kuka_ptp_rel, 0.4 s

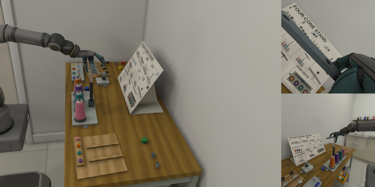R joints -111 37 -114 114 59 26 -30, 518 112 237, 40 0 -92, 92 1 40, 76, tips 13 -5 105, 18 83 105, 3 83 105. Torso joints 383. Base. Camera 414 -1036 780, 25 82 -51, 97 -24 10

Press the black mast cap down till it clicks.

PTP_REL {A1 -0.12, A2 -1.23, A3 1.49, A4 1.40, A5 0.97, A6 -2.55, A7 -1.47}
GRIP(75.8)
